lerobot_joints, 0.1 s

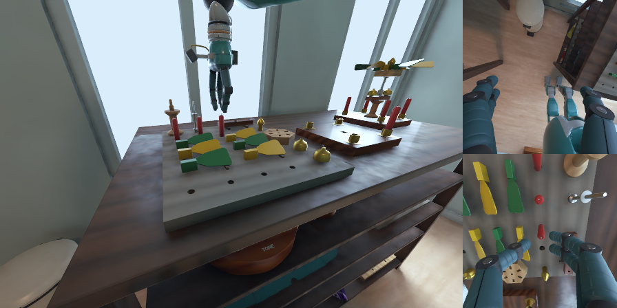R joints 106 72 -78 87 99 -87 52, 562 -290 110, -1 0 -100, 97 -23 -1, 29, tips 0 -24 145, 12 23 146, -12 22 146. L joints 114 74 -53 98 -72 115 -33, 472 243 299, 0 0 -100, 0 -100 0, 126, tips 0 75 145, 12 -74 147, -12 -74 147. Torso joints 409. Base. Head -35 25. Camera 175 -53 170, 74 -52 -42, -57 -82 0
{"right_j1.pos": 106.1, "right_j2.pos": 72.4, "right_j3.pos": -78.1, "right_j4.pos": 87.5, "right_j5.pos": 98.8, "right_j6.pos": -86.8, "right_j7.pos": 51.8, "right_grip.pos": 23, "right_thumb_x.pos": 0.0, "right_thumb_y.pos": -23.8, "right_thumb_z.pos": 145.0, "right_index_x.pos": 11.5, "right_index_y.pos": 22.5, "right_index_z.pos": 146.5, "right_middle_x.pos": -11.5, "right_middle_y.pos": 22.3, "right_middle_z.pos": 146.3, "left_j1.pos": 113.7, "left_j2.pos": 73.7, "left_j3.pos": -52.8, "left_j4.pos": 98.1, "left_j5.pos": -71.5, "left_j6.pos": 114.9, "left_j7.pos": -33.1, "left_grip.pos": 100, "left_thumb_x.pos": 0.0, "left_thumb_y.pos": 75.1, "left_thumb_z.pos": 145.4, "left_index_x.pos": 11.5, "left_index_y.pos": -74.0, "left_index_z.pos": 146.6, "left_middle_x.pos": -11.5, "left_middle_y.pos": -74.0, "left_middle_z.pos": 146.6, "t1.pos": 408.9, "forward.pos": 0.0, "left.pos": 0.0, "turn_left.pos": 0.0, "pan.pos": -35.0, "tilt.pos": 25.0}

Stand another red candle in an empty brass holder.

{"right_j1.pos": 106.9, "right_j2.pos": 72.3, "right_j3.pos": -80.9, "right_j4.pos": 87.6, "right_j5.pos": 99.3, "right_j6.pos": -84.6, "right_j7.pos": 51.7, "right_grip.pos": 17, "right_thumb_x.pos": 0.0, "right_thumb_y.pos": -19.8, "right_thumb_z.pos": 145.0, "right_index_x.pos": 11.5, "right_index_y.pos": 17.5, "right_index_z.pos": 146.5, "right_middle_x.pos": -11.5, "right_middle_y.pos": 18.3, "right_middle_z.pos": 146.3, "left_j1.pos": 113.9, "left_j2.pos": 73.7, "left_j3.pos": -52.8, "left_j4.pos": 98.1, "left_j5.pos": -71.5, "left_j6.pos": 115.1, "left_j7.pos": -33.1, "left_grip.pos": 100, "left_thumb_x.pos": 0.0, "left_thumb_y.pos": 75.1, "left_thumb_z.pos": 145.4, "left_index_x.pos": 11.5, "left_index_y.pos": -74.0, "left_index_z.pos": 146.6, "left_middle_x.pos": -11.5, "left_middle_y.pos": -74.0, "left_middle_z.pos": 146.6, "t1.pos": 408.1, "forward.pos": -0.1, "left.pos": -0.1, "turn_left.pos": 0.0, "pan.pos": -34.9, "tilt.pos": 25.0}
